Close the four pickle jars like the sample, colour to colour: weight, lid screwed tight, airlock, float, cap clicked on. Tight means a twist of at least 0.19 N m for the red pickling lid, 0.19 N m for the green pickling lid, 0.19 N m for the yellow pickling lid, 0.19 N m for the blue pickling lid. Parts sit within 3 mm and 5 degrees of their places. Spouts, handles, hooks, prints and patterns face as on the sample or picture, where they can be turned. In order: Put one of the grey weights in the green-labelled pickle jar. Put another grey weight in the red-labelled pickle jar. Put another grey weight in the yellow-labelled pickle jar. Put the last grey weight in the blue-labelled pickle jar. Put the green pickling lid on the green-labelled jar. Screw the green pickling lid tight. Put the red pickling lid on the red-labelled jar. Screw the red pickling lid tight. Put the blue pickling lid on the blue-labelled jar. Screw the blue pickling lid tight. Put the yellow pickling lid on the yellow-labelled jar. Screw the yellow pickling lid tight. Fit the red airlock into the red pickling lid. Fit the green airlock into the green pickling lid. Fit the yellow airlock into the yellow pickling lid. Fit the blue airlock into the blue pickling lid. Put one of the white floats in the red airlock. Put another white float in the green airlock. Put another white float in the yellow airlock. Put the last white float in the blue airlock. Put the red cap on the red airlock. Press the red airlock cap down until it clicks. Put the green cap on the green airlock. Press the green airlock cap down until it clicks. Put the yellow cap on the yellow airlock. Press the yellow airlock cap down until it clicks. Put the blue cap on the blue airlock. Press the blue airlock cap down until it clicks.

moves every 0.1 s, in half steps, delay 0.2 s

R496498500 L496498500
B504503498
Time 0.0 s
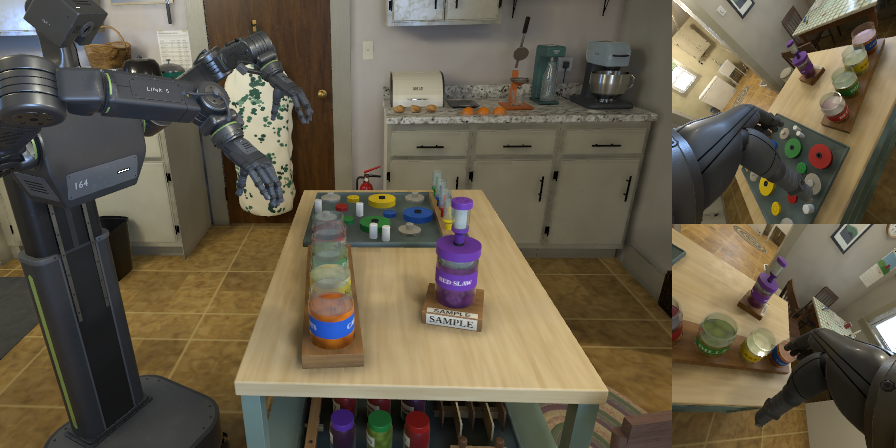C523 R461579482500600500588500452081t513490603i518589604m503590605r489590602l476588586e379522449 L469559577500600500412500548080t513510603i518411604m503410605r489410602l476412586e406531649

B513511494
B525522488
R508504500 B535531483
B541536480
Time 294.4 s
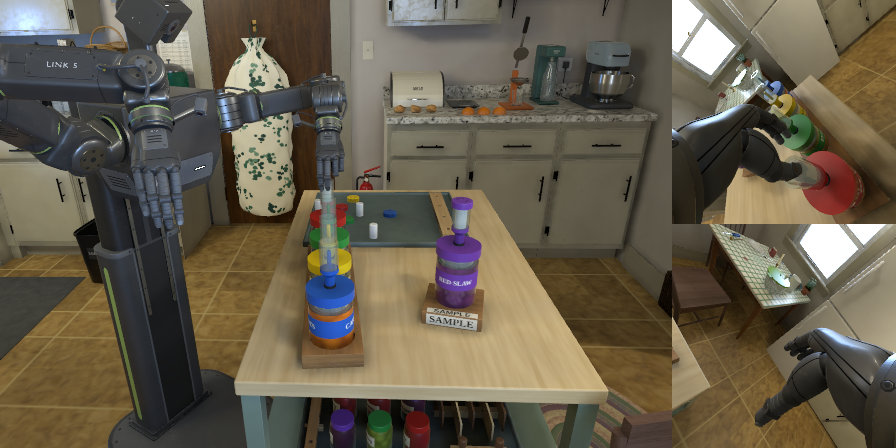C523 R439561421500600500532500405081t513490603i518589604m503590605r489590602l476588586e355513434 L493587522501600500499500600035t512485605i520437606m505438605r492466556l482467550e493549620

hold
hold
hold
L498500500
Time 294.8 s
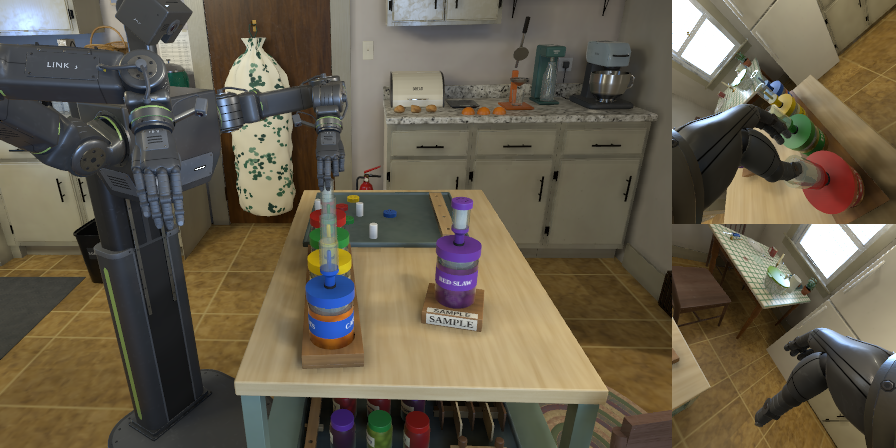C523 R439561421500600500532500405081t513490603i518589604m503590605r489590602l476588586e355513434 L493587522500600500499500600034t513484605i520437606m505438605r492466556l482467550e493549620

L500500500
L502500500
L502500502
L502500502
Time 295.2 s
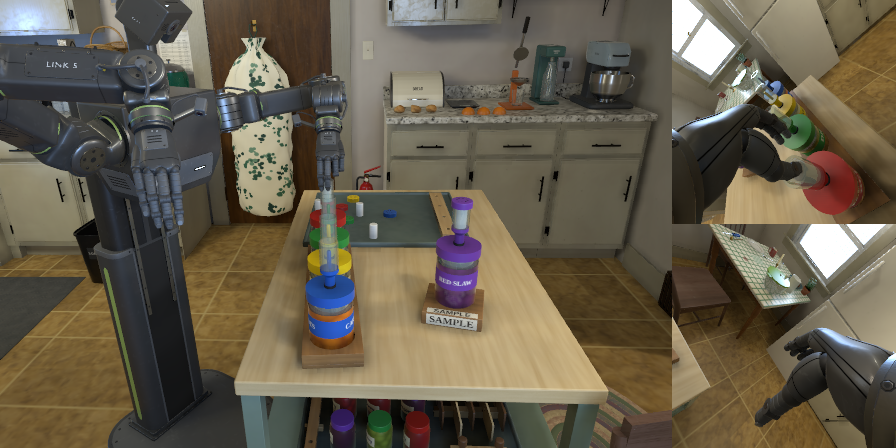C523 R439561421500600500532500405081t513490603i518589604m503590605r489590602l476588586e355513434 L493587522500600500499500600034t513484605i520437606m505438605r492466556l482467550e493549620

L500498502
L500496502t499500500
L498492502
L498478502
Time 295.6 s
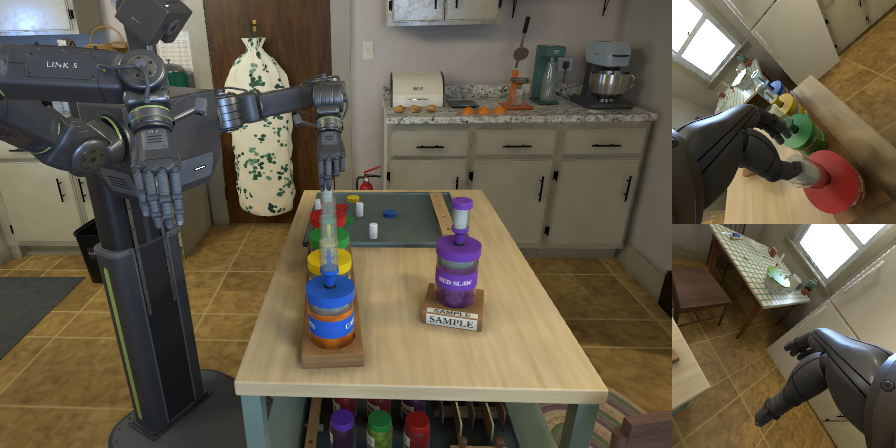C523 R439561421500600500532500405081t513490603i518589604m503590605r489590602l476588586e355513434 L494587522500600500499500600034t513484605i520437606m505438605r492466556l482467550e493549620

L498466500
L498466500
hold
hold
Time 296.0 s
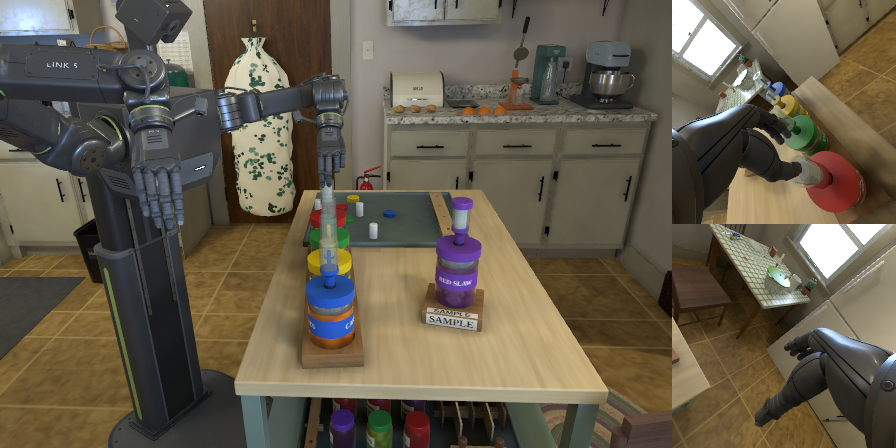C523 R439561421500600500532500405081t513490603i518589604m503590605r489590602l476588586e355513434 L494584522500600500499500600034t512484605i520437606m505438605r492466556l482467550e493549620

hold
hold
L502486508
L510476518
L529478543
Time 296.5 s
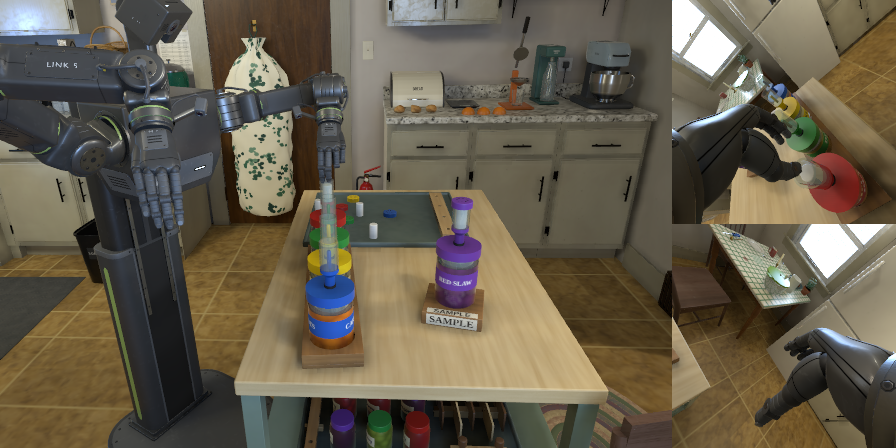C523 R439561421500600500532500405081t513490603i518589604m503590605r489590602l476588586e355513434 L494582522500600500499500600034t512484605i520437606m505438605r492466556l482467550e493548620

L548490569
L564508592
L575526606
L579540610
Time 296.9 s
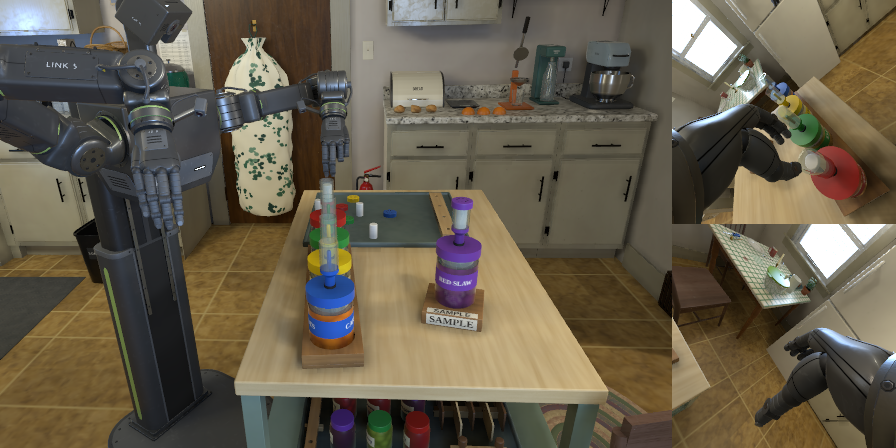C523 R439561421500600500532500405081t513490603i518589604m503590605r489590602l476588586e355513434 L497579527501600500499500600034t512484605i520437606m505438605r492466556l482467550e491548623

L577550608
L575560604502498500500
L570572598
L562588591
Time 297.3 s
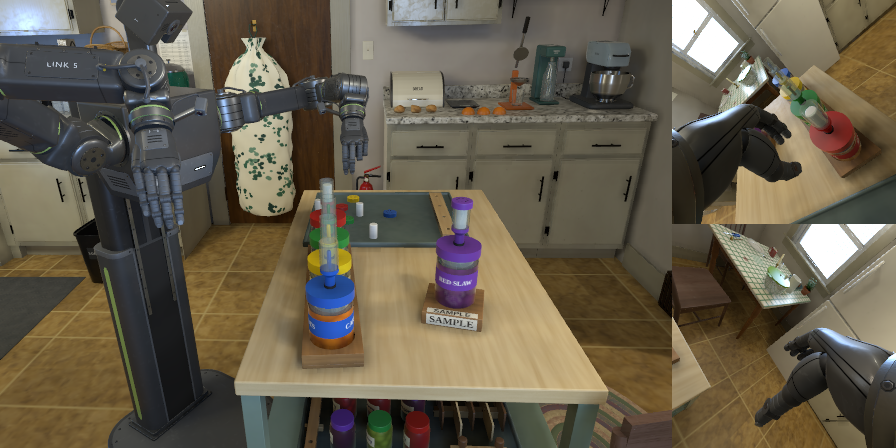C523 R439561421500600500532500405081t513490603i518589604m503590605r489590602l476588586e355513434 L509584543500600499499501600034t512484605i520437606m505438605r492466556l482467550e484552634

L554602579
L544616565
L535624551
L523626535
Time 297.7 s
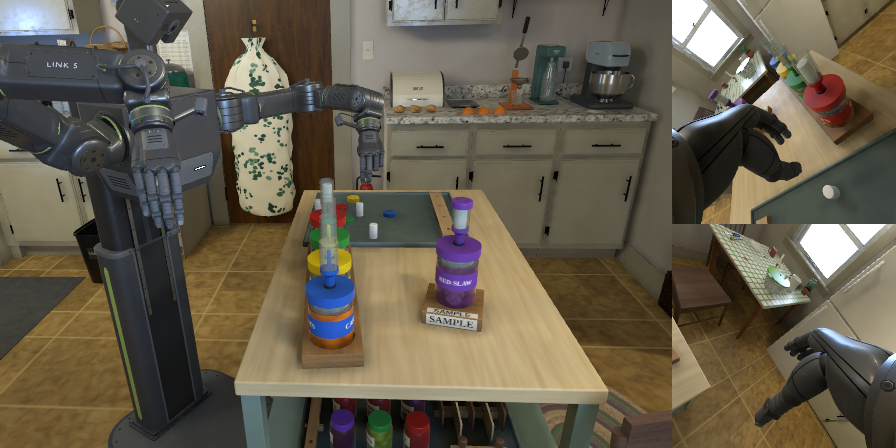C523 R439561421500600500532500405081t513490603i518589604m503590605r489590602l476588586e355513434 L519596556500600499499501600034t512484605i520437606m505438605r492466556l482467550e479555640

L515622524
L506602514
L500576508
L498546504
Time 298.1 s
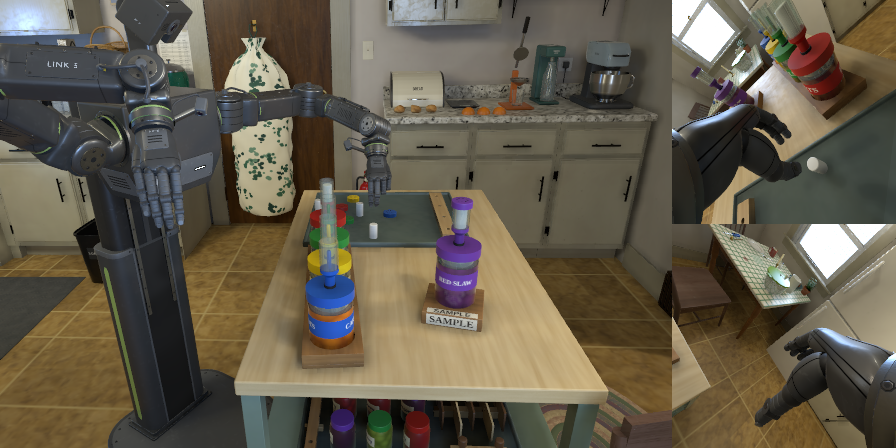C523 R439561421500600500532500405081t513490603i518589604m503590605r489590602l476588586e355513434 L525615563499600500498500600034t512484605i520437606m505438605r492466556l482467550e478558641

hold
L498508500
hold
hold
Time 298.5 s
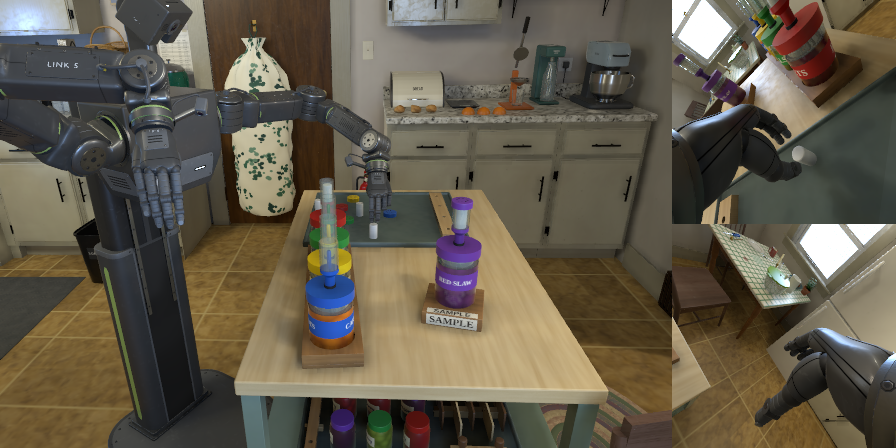C523 R439561421500600500532500405081t513490603i518589604m503590605r489590602l476588586e355513434 L525625564500600500498500600034t512484605i520437606m505438605r492466556l482467550e479560640

hold
L498506498
L498514498
L498522498
L498526498t500497500i500505500m500503500
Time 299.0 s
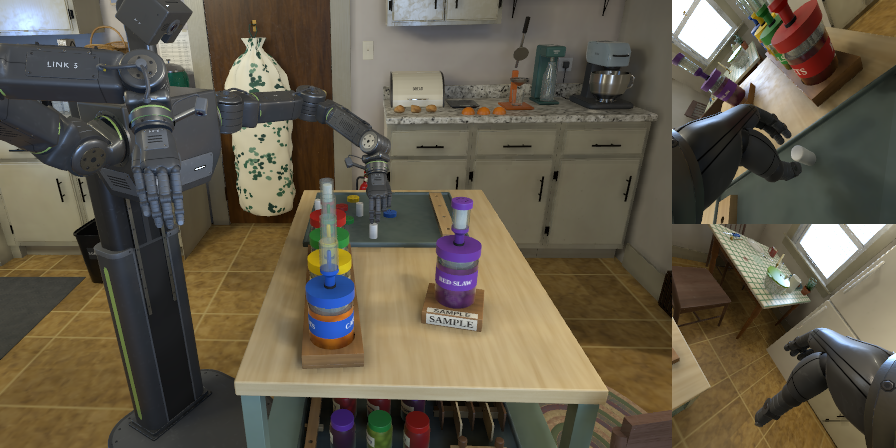C523 R439561421500600500532500405081t513490603i518589604m503590605r489590602l476588586e355513434 L525626564500600500498500600034t512484605i520437606m505438605r492466556l482467550e479560640

L498528500t500495500i500507500m500505500
L498526500t500495500m500506500
L498520502t500495500i500507500m500506500
L498510500t500495500i500507500m500506500
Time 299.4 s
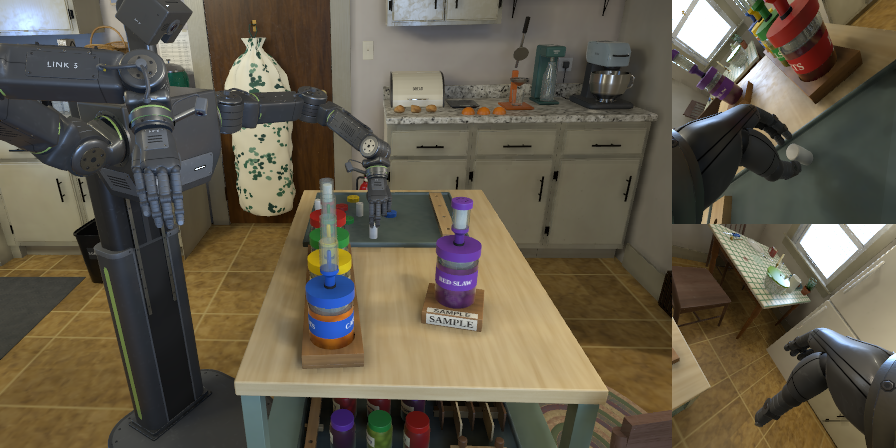C523 R439561421500600500532500405081t513490603i518589604m503590605r489590602l476588586e355513434 L525629563500600500498500600028t512482605i520441606m505440605r492466556l482467550e480561639

Lt500495500i500507500m500506500
Lt501500500i500502499m500506500
Lt501498500i499503499m500501500
Lt501492498i499505498m500502498l500500499
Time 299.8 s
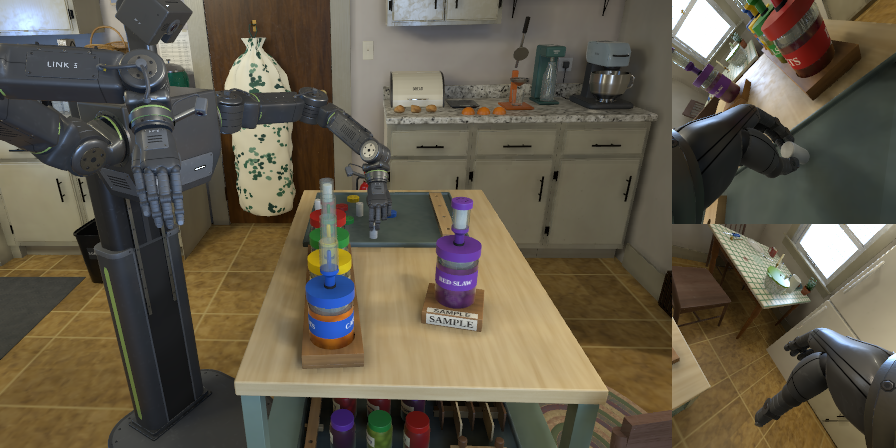C523 R439561421500600500532500405081t513490603i518589604m503590605r489590602l476588586e355513434 L525632564500600500498500600018t512477605i521447606m505447606r492466556l482467550e480562638

Lt501487497i499507499m500503498r500500497l500500498
Ll501500498
L498496500t501489497i499507498l501500498
L498480500r500500498l501499498
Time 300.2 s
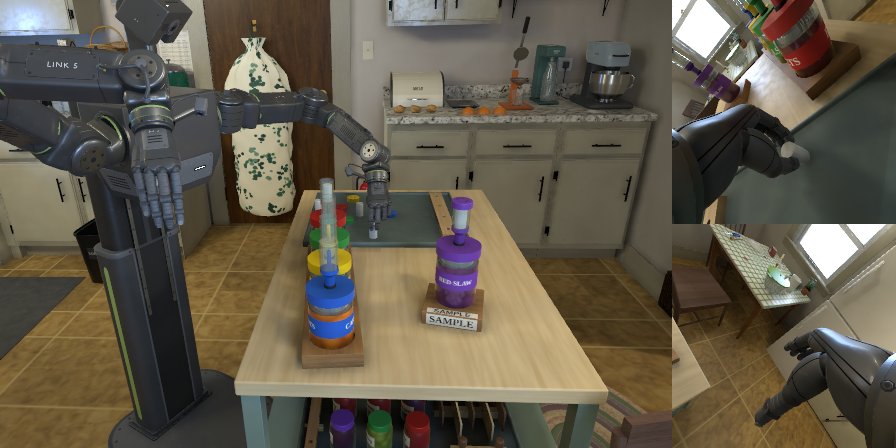C523 R439561421500600500532500405081t513490603i518589604m503590605r489590602l476588586e355513434 L525632563500600500498500600016t512477605i521448606m506448605r492466555l482467549e480562638

L496458498r500500498
L494422488
L487392476t502490498r500500498l500500498
L479374456
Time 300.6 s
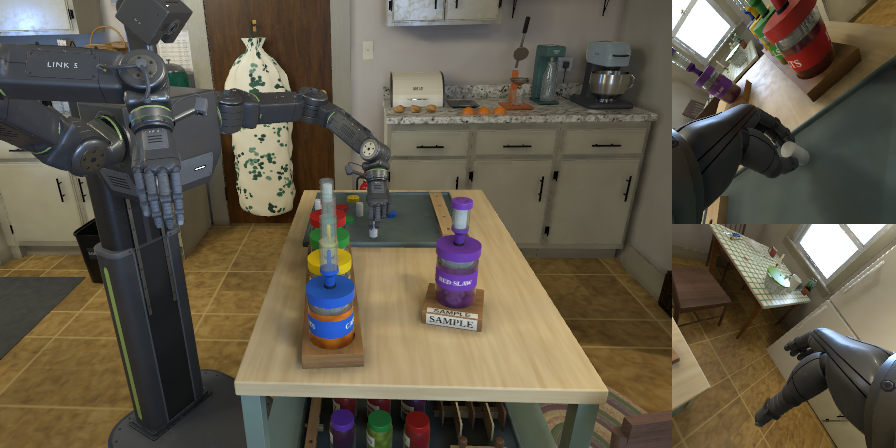C523 R439561421500600500532500405081t513490603i518589604m503590605r489590602l476588586e355513434 L525630563500600500498500600015t512476605i521448606m506448605r492466552l483467547e480561638

L471368439
L462374421t503488497i498508498m499504498r500500498l500500498
L456382407t503487496m499505498
Re504500500 L450392397t503486496i498509497e543480451
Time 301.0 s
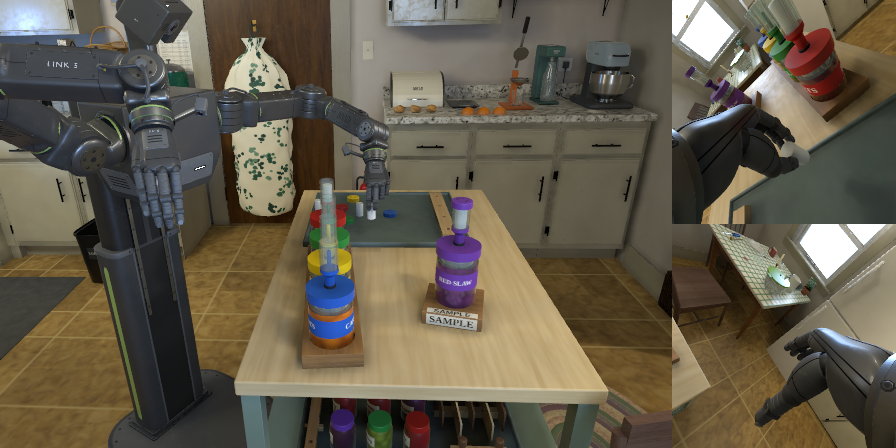C523 R439561421500600500532500405081t513490603i518589604m503590605r489590602l476588586e355513434 L523613558500600500498500600016t512477605i521448606m506448605r492466550l482466545e479559639

L445400389t502487496r499499499l500499499
L443406383t502489497m500504499
L441410381t502491497i498508497m500502499
L441412379t502491498r500499499
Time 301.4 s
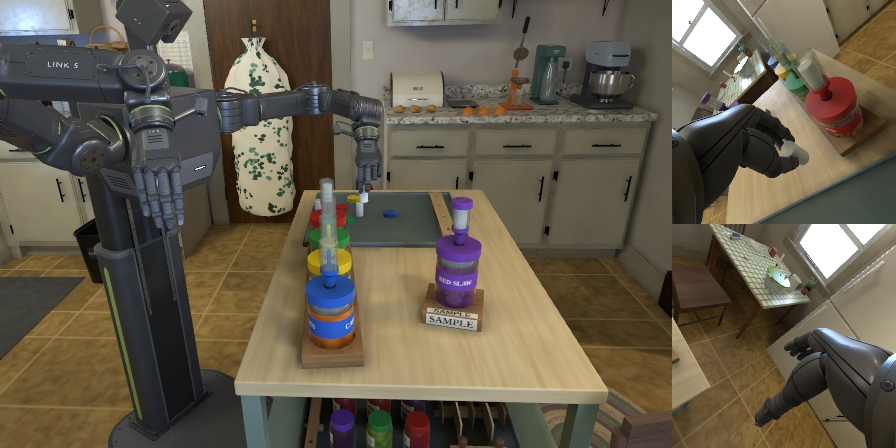C523 R439561421500600500532500405081t513490603i518589604m503590605r489590602l476588586e355513434 L516596543500600500498500600015t512476604i521448606m505449605r492466548l482466544e485556633

L441412377t502490498i498507498e552458401
L441416377e547454391
L441420375498498500500
L441436377t502489497i499508497r500499500
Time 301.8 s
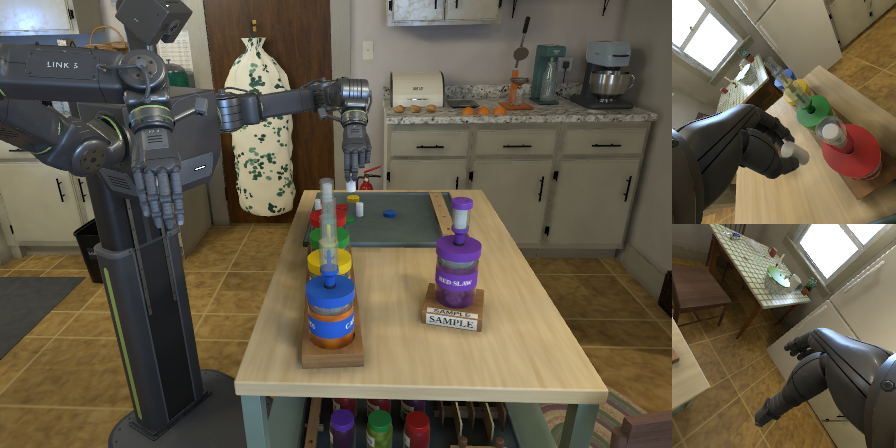C523 R439561421500600500532500405081t513490603i518589604m503590605r489590602l476588586e355513434 L507583525500600501498499600015t512477605i520448606m505449605r491465547l482465543e493552620

L443458383
L456492415t502488497i498509497m500503499
L473518449t502487497m500504499
L486526480t502487496i498510497
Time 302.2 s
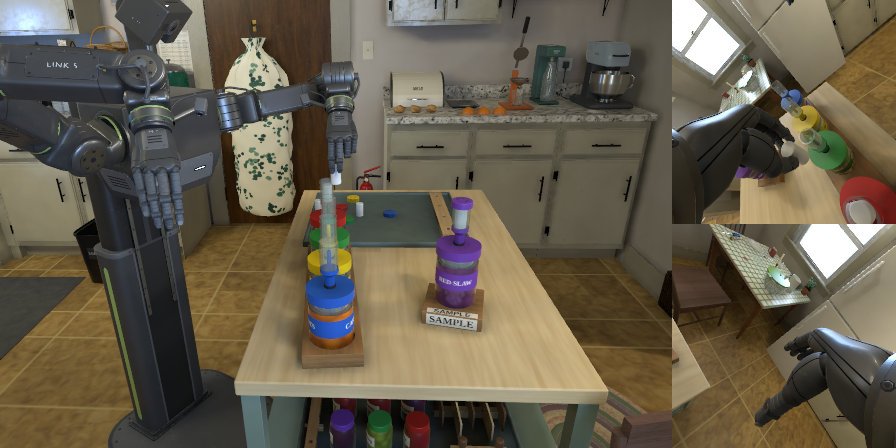C523 R439561421500600500532500405081t513490603i518589604m503590605r489590602l476588586e355513434 L499572506500600501498499600015t512476605i521448606m505449605r492464547l482465543e499545602

L494518496t501489497i498509497m500503499l500499500
Lt501491498i499508498m500502499
hold
hold
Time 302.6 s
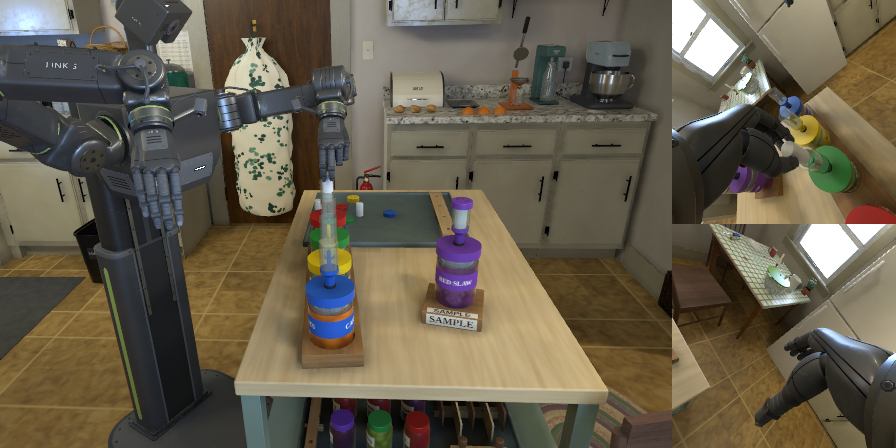C523 R439561421500600500532500405081t513490603i518589604m503590605r489590602l476588586e355513434 L495575500500600500497500600015t512476605i521448606m505449605r492464547l482465543e500545596

hold
L498506502498500504500
L498512502496500506500
L498518502496500506500
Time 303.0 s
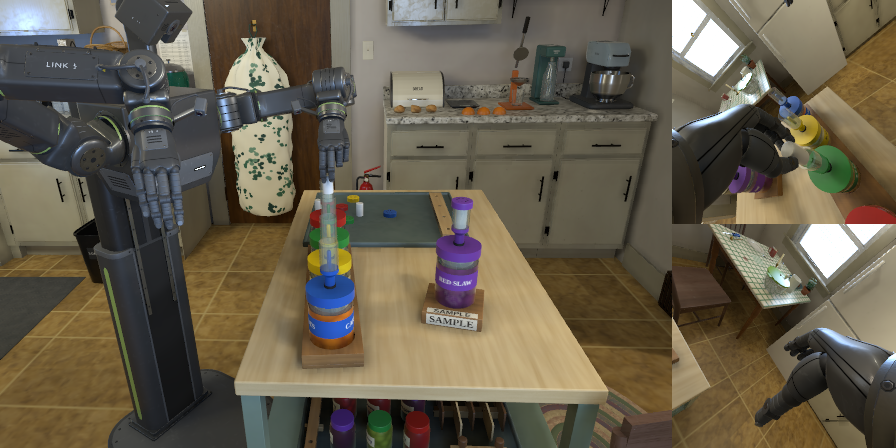C523 R439561421500600500532500405081t513490603i518589604m503590605r489590602l476588586e355513434 L495575500500600500497500600015t511477605i521448606m505449605r492464547l482465543e500545596

L498524502
L498528502
L498534502e500508506
L498532502e500508504
